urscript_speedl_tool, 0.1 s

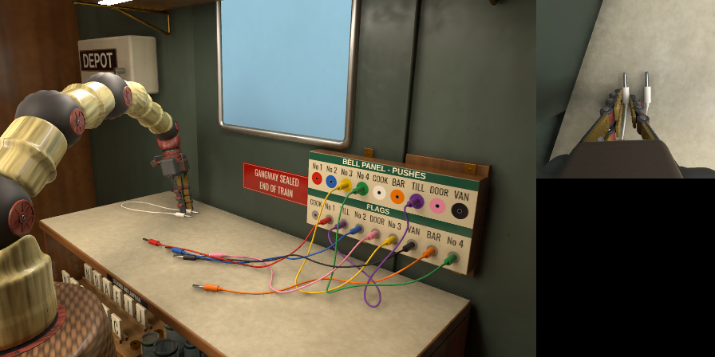R -288 463 1378, 19 98 -6, -35 1 -94, 14. Base. Camera 486, 0 25 97, 100 -1 0

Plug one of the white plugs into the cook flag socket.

speedl(in_tool([0.017, -0.003, -0.096, 0.00, 0.00, 0.00]), a=5)
rq_move(255)
set_base([0.000, 0.000, 0.00])
